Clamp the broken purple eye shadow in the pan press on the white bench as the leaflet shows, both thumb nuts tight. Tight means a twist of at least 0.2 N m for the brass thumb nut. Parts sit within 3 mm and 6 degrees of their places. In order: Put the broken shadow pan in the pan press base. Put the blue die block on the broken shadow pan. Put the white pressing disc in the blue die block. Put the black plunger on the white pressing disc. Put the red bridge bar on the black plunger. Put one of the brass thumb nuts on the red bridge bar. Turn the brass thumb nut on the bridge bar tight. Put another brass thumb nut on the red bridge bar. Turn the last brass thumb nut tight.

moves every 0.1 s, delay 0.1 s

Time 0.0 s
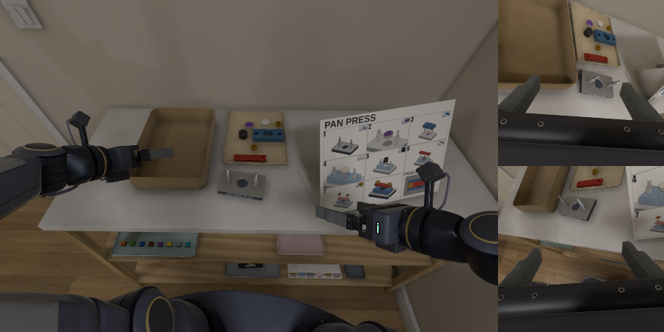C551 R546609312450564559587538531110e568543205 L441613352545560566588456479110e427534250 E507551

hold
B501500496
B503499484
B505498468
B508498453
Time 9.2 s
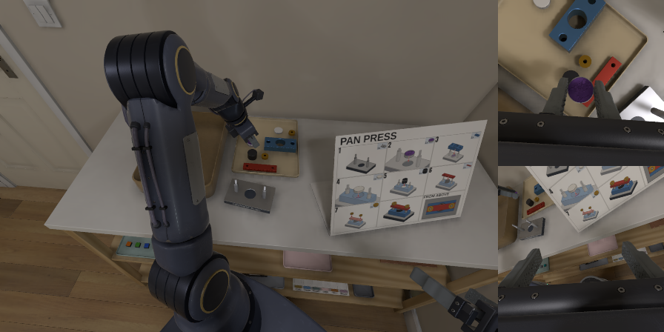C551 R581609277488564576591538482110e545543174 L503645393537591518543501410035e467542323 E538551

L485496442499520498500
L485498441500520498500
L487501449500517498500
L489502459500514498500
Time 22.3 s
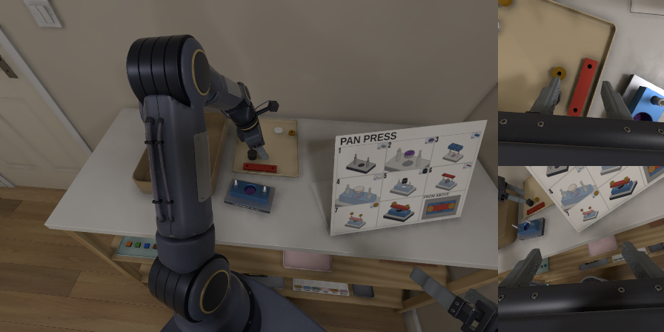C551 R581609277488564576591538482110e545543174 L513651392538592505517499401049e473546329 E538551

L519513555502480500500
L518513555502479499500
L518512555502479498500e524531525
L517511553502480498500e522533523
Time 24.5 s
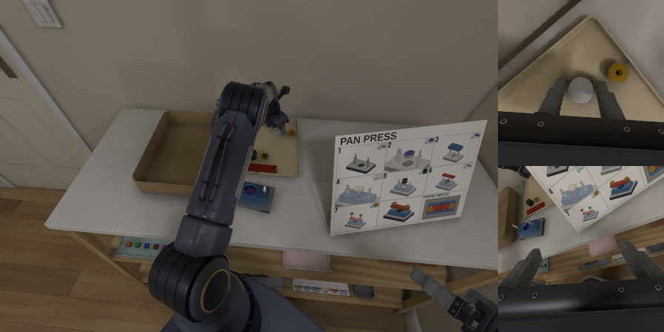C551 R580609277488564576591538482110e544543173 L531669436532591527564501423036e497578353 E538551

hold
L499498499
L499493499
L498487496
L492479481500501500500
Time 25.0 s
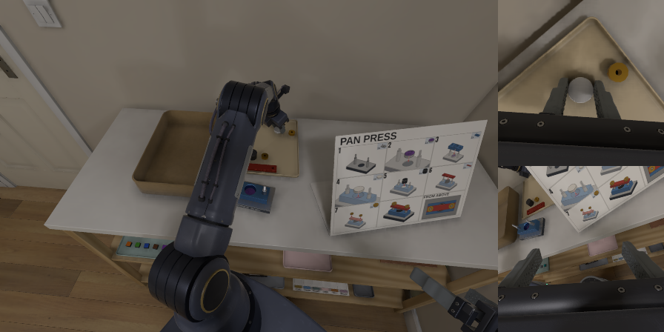C551 R580609277488564576591538482110e544543173 L530667436532591527564501423035e496578353 E538551

L484474463500502500500
L480473452500503500500
L478476448499503500500
L478480449499503500500
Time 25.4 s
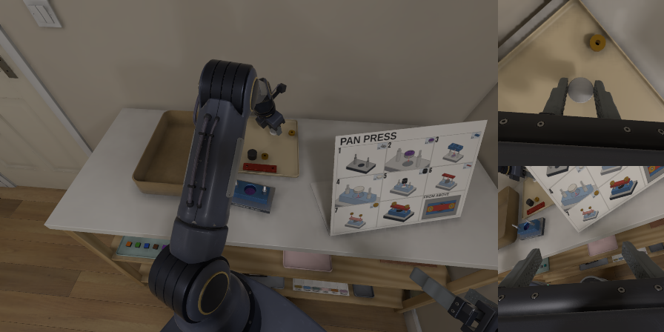C551 R580609277488564576591538482110e545543174 L524657421533591527562501421035e491562344 E538551

L478482449499503500500
L478483448499503500500
L477484446500503500500
L477486447500503500500
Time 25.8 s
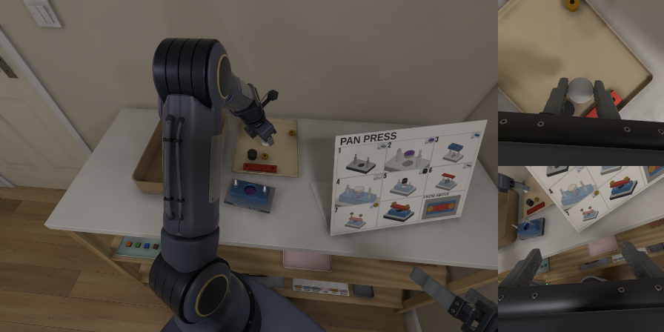C551 R580609277488564576591538482110e545543174 L515650400534590525559500419035e480547331 E538551

L476487447499503501500
L477489447499503501500
L477490446499504500500
L477493446
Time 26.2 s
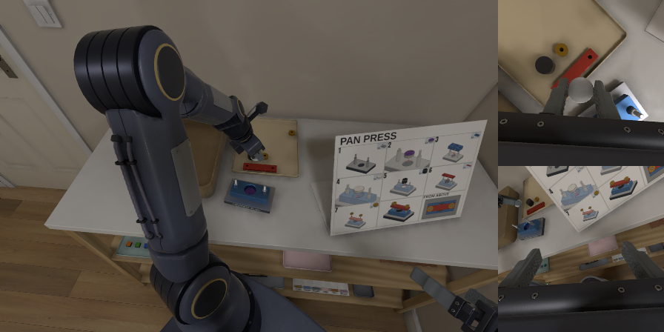C551 R581609277488564576591538482110e545543174 L506645378535591524555501417035e467537314 E538551

L476495446499503500500
L479499452500503500500
L483501462
L490501478499501501500
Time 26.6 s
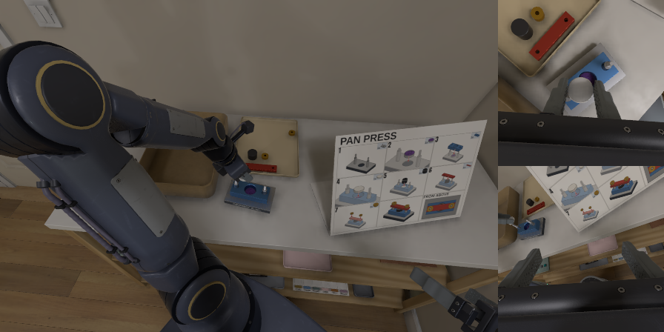C551 R581609277488564576591538482110e545543174 L497644358537590523552501414035e451535298 E538551

L496500491499501501500
hold
L500500501
hold
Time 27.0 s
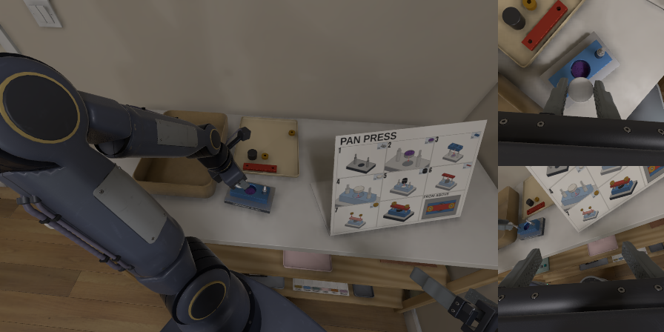C551 R581609277488564576591538482110e545543174 L495644354536591522551500414035e447535293 E538551

hold
L514507508
L525516515
L522528512500500500500
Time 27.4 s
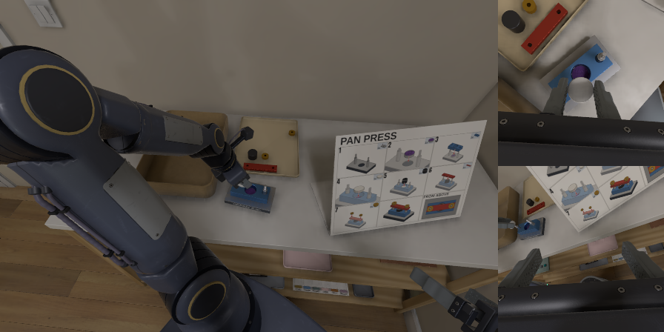C551 R581609277488564576591538482110e545543174 L499646356536591522551500414035e449535296 E538551

L509534505
L500530500
L498518500
L499508499
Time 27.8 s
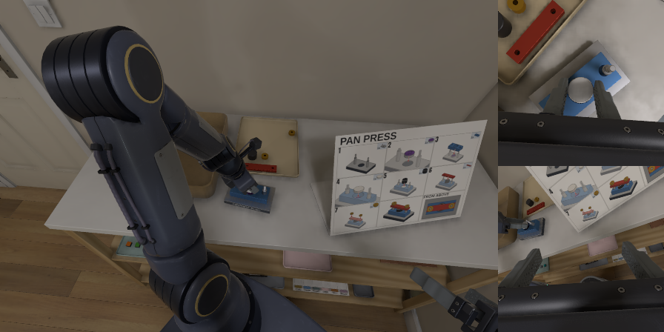C551 R581609277488564576591538482110e545543174 L502658359536591522551500414035e462537311 E538551

hold
hold
L500500499500500500510
L500500499500500500508
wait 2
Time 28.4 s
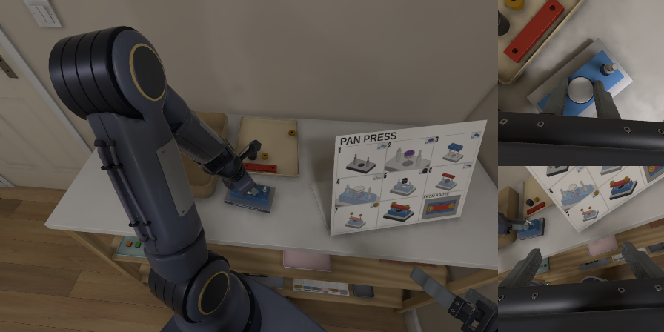C551 R581609277488564576591538482110e545543174 L502659358536591522551500414035e462538313 E538551

hold
hold
L500499500
L500491500
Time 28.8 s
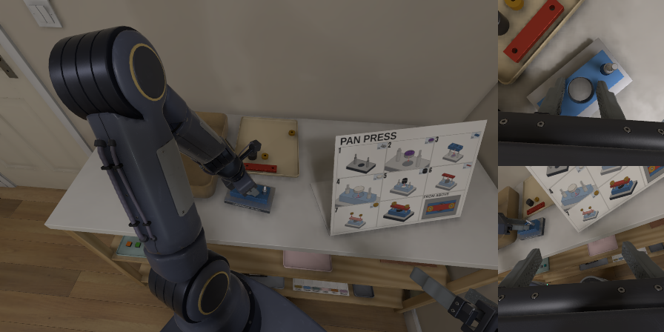C551 R581609277488564576591538482110e545543174 L502659358536591522551500414043e462538313 E538551

L500481500
L500473499
L500472503
L499481522500498500500
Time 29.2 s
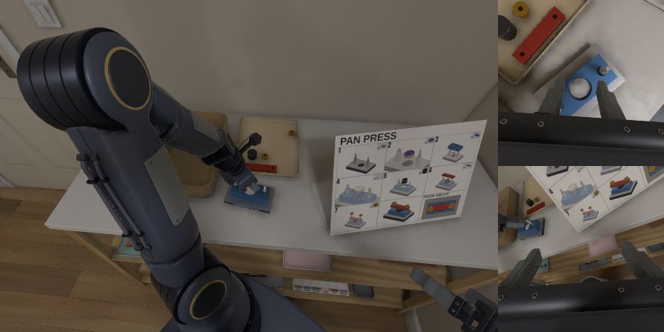C551 R581609277488564576591538482110e545543174 L502651358536591522551500414043e460535306 E538551

L498493542499496501506
L499507553499496501500
L500516553499497501500
L499521553500497501500
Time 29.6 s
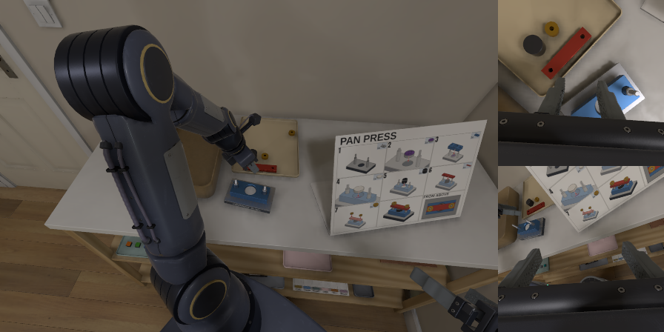C551 R581609277488564576591538482110e545543174 L502650375534591522555500416046e465536311 E538551

L499522552500496501500
L499519546500496500500
L499515538500497500500
L499507521
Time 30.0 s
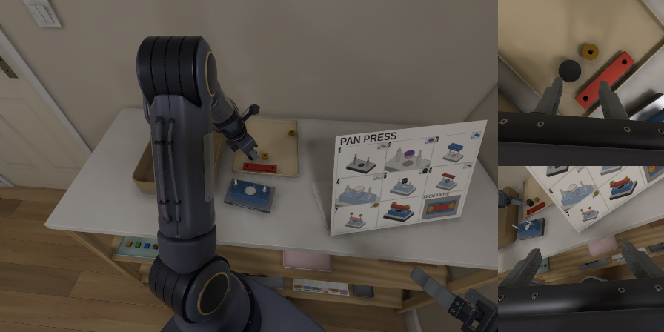C551 R581609277488564576591538482110e545543173 L501659396532592523559499419049e475545329 E538551

L500502507
hold
hold
hold
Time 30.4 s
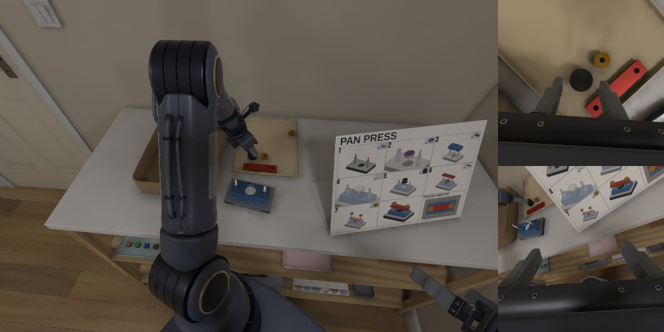C551 R581609277488564576591538482110e545543174 L501660399532592523560500420049e477548333 E538551

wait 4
L500502499
L501506500
L503509501
L504510502
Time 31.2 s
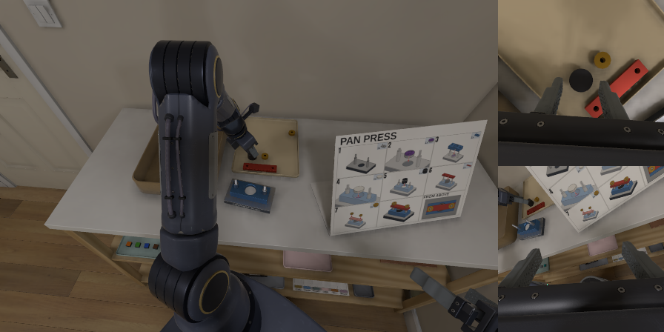C551 R581609277488564576591538482110e545543174 L502661400532592523560500420049e477549334 E538551

L504510502
L503510502
hold
hold
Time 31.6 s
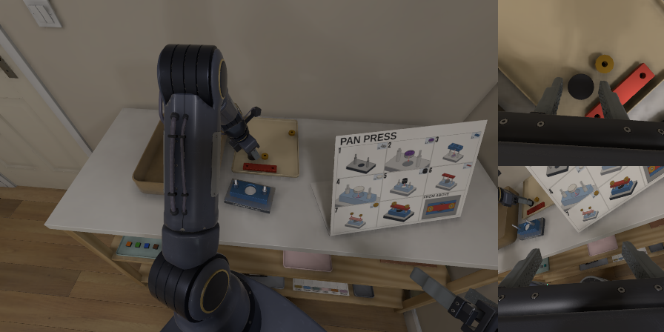C551 R581609277488564576591538482110e545543174 L503666401532592523560500420049e478552337 E538551

L500499499
L500500499500500500481
hold
hold
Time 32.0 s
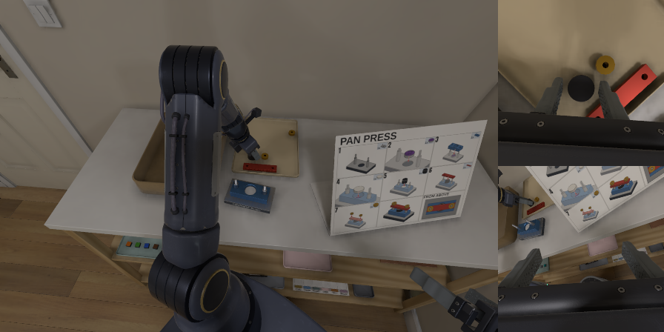C551 R581609277488564576591538482110e545543174 L503666401532592523560500420049e479552337 E538551

hold
hold
hold
L500496499
L500490499
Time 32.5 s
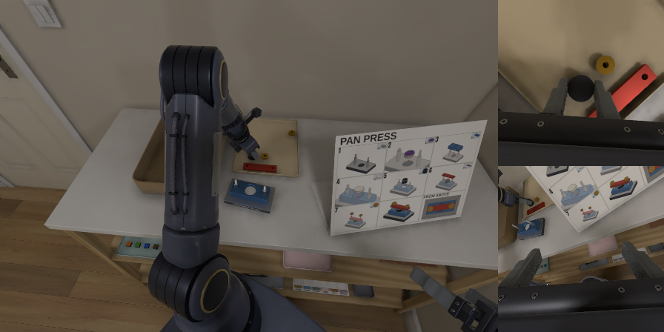C551 R581609277488564576591538482110e545543174 L503666401532592523560500420035e479552337 E538551

L498480491500504501500
L495470478500511501500
L492465465500517501500
L490466459499519501500
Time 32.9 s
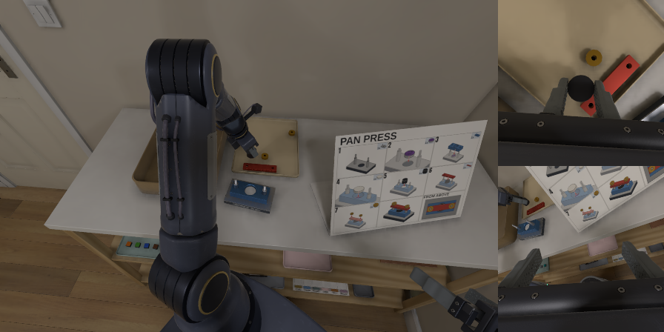C551 R580609277488564576591538482110e545543174 L502657395533592520551500414035e477548332 E538551

L490470455499519501500
L489473453499519501500
L489477451499519500500
L489481450499519499500
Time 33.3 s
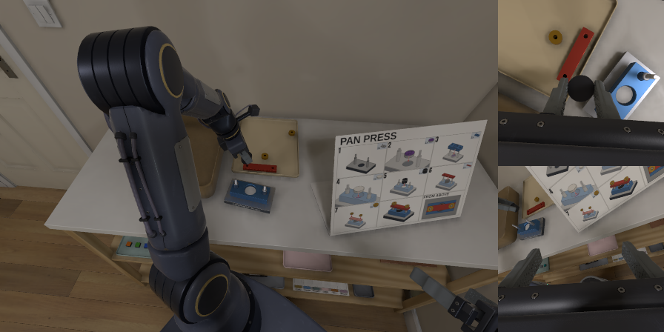C551 R581609277488564576591538482110e545543174 L498645377536593511526501404035e466538317 E538551

L489488453500517499500
L490494458500515499500
L494499471500511499500
L497500485
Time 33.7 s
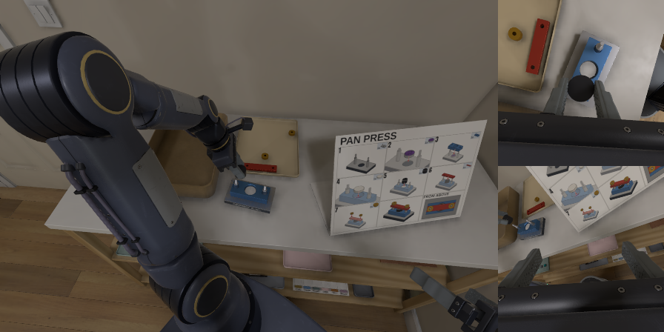C551 R581609277488564576591538482110e545543174 L494641359539592502504501400035e455535303 E538551

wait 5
L500500500
hold
hold
hold
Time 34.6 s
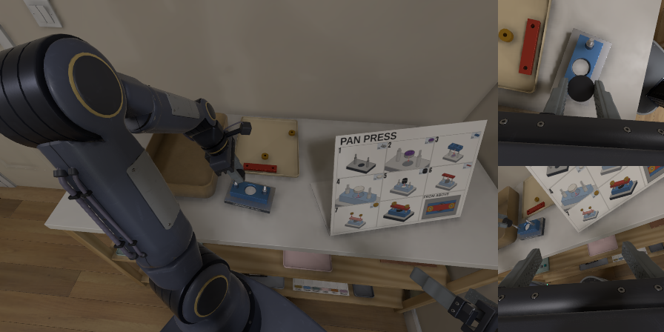C551 R581609277488564576591538482110e545543174 L493641357539592501502500400035e454535301 E538551

L516507500
L530516500499500500500
L524526500
L509529500
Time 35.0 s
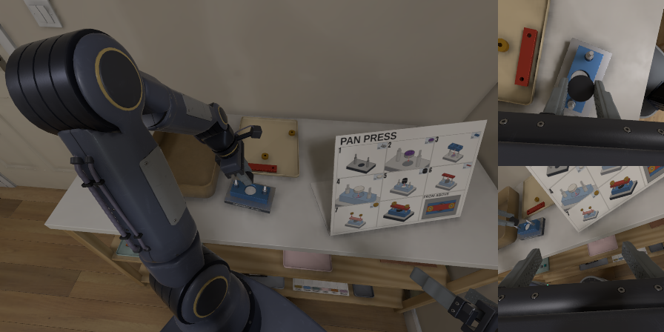C551 R581609277488564576591538482110e545543174 L501646358539592500501499400035e458535306 E538551

L500526499
L499519499
L499514499
L499511499
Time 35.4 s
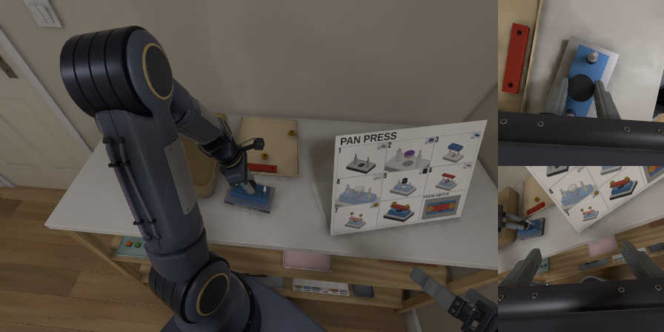C551 R581609277488564576591538482110e545543174 L502656358539592500502499400035e464538314 E538551

hold
hold
L500500499
hold
L500500500500500500510
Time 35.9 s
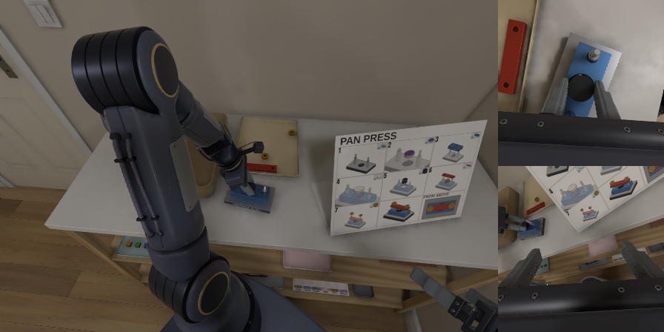C551 R581609277488564576591538482110e545543174 L502658358539592500502500400035e465539317 E538551

L500500500500500500509
hold
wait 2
L500499499
L500496499
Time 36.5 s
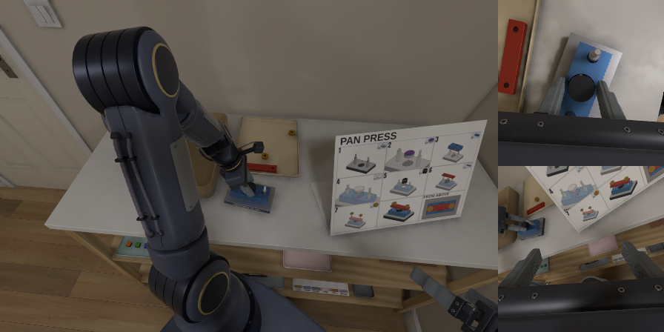C551 R581609277488564576591538482110e545543174 L502659358539592500502500400044e465539317 E538551

L500480499
L501465502
L503470515500502500500
L505488530500504501488
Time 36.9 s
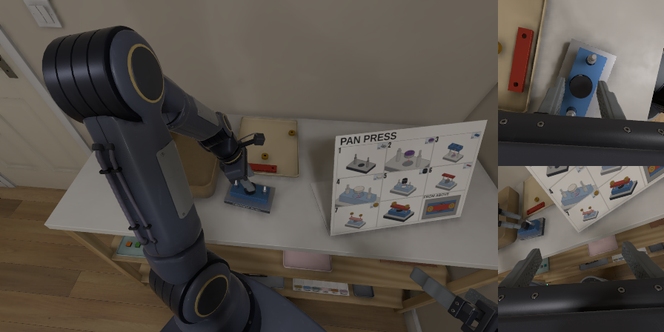C551 R581609277488564576591538482110e545543174 L502649358540592500501500400044e462537311 E538551

L507507539500505501500
L507517541500505501500
L506522540500504501500
L507522538501504501500
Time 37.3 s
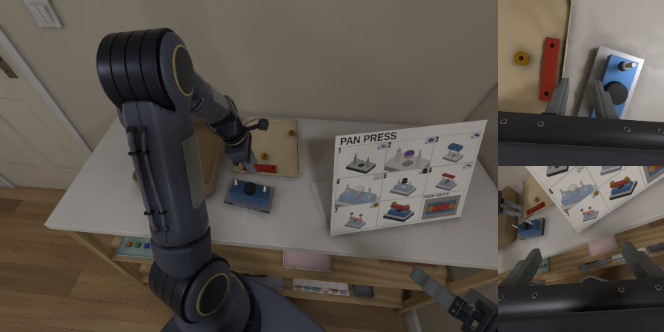C551 R581609277488564576591538482110e545543174 L504652374538593497494499400032e469540321 E538551

L506519532501503500500
L504514524501503500500
L501507514
hold
